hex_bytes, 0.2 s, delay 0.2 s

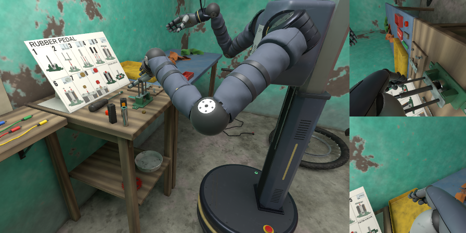R -6 101 1181, -74 57 -36, -48 -7 88, 96, tips 15 -12 123, 21 106 124, 4 106 125, -13 107 122, -28 104 102. L -152 293 841, -72 63 28, -38 -2 -92, 96, tips 15 8 124, 21 -106 124, 4 -101 126, -12 -102 122, -28 -100 105. Base. Camera 1190, 1 48 88, 100 -3 0

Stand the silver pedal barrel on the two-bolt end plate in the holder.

8008008008008008000008008008008008008008008008008008008008008008006BE8086ED80080080006380080080080183681A800800800800800800800800800800800800
